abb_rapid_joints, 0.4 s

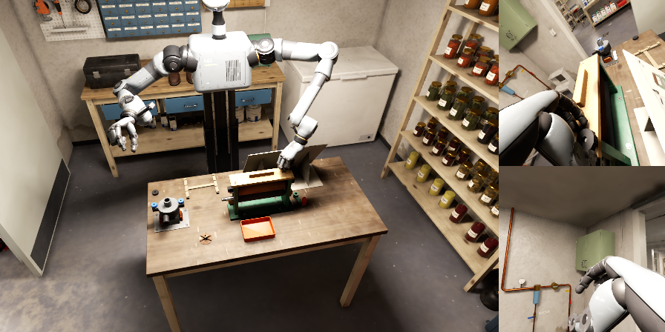R joints -11 59 5 122 -9 -40 104, 592 -422 557, 81 14 -57, 51 -63 58, 19, tips 16 22 123, 26 70 125, 6 44 75, -13 40 67. L joints 66 84 -100 118 95 -18 -26, 477 234 250, 0 1 -100, -47 88 1, 40, tips 17 -18 123, 26 -75 124, 6 -75 124, -13 -41 67. Torso joints 922. Base. Camera 1579 -204 1288, -73 17 -66, 22 98 1
T_ROB_R: MoveAbsJ [-11.2,59.1,4.8,121.8,-8.6,-40.1,103.6], vmax, fine, tool0;
T_ROB_R: g_MoveTo 18.8;
T_ROB_R: Set_thumb [16.5,21.9,123.1];
T_ROB_R: Set_index [25.6,70.5,125.1];
T_ROB_R: Set_middle [5.6,43.9,75.0];
T_ROB_R: Set_ring [-13.1,40.3,66.7];
T_ROB_L: MoveAbsJ [65.6,83.7,-99.7,118.1,94.9,-18.2,-25.8], vmax, fine, tool0;
T_ROB_L: g_MoveTo 40.4;
T_ROB_L: Set_thumb [17.1,-18.1,123.4];
T_ROB_L: Set_index [26.1,-75.1,124.4];
T_ROB_L: Set_middle [5.6,-74.8,124.2];
T_ROB_L: Set_ring [-13.1,-40.5,66.9];
Set_torso [921.9];
Set_base [0.0,0.0,0.0];

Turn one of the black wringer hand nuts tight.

T_ROB_R: MoveAbsJ [-11.0,59.1,4.6,121.8,-8.6,-40.1,103.6], vmax, fine, tool0;
T_ROB_R: g_MoveTo 18.7;
T_ROB_R: Set_thumb [16.6,22.0,123.1];
T_ROB_R: Set_index [25.8,70.5,125.1];
T_ROB_R: Set_middle [5.6,44.0,75.0];
T_ROB_R: Set_ring [-13.3,40.3,66.0];
T_ROB_L: MoveAbsJ [50.2,86.0,-91.1,121.6,46.2,-16.5,26.7], vmax, fine, tool0;
T_ROB_L: g_MoveTo 40.2;
T_ROB_L: Set_thumb [17.7,-19.1,123.4];
T_ROB_L: Set_index [26.2,-74.9,124.2];
T_ROB_L: Set_middle [5.6,-74.0,124.2];
T_ROB_L: Set_ring [-13.3,-40.5,67.0];
